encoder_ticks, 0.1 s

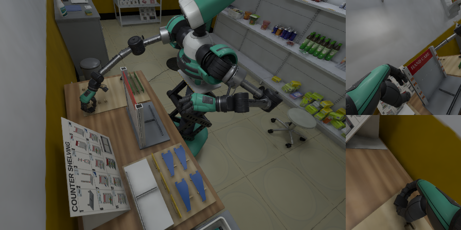R joints 78 20 -92 44 83 -32 1, 700 -129 768, 3 2 -100, 91 41 4, 24, tips 16 28 124, 23 68 125, 6 67 125, -10 40 59, -21 40 54. L joints 123 138 -93 135 131 -61 -35, 305 350 1097, 35 -40 -85, -75 43 -51, 24, tips 15 -27 124, 24 -66 126, 6 -66 125, -10 -40 66, -22 -39 60. Torso joints 245. Base. Camera 598 728 1582, -35 -56 -75, -89 44 9
2934,2279,1000,2551,2990,1685,2063,24,16,28,124,23,68,125,6,67,125,-10,40,59,-21,40,54,3453,3618,987,3582,3542,1352,1653,24,15,-27,124,24,-66,126,6,-66,125,-10,-40,66,-22,-39,60,245,0,0,2048

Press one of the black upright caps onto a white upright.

2941,2288,999,2566,2984,1678,2075,9,19,63,109,22,51,120,5,50,118,-10,41,57,-21,41,53,3453,3619,987,3583,3542,1352,1653,24,15,-27,124,24,-66,126,6,-66,125,-10,-40,65,-21,-39,60,245,0,0,2048
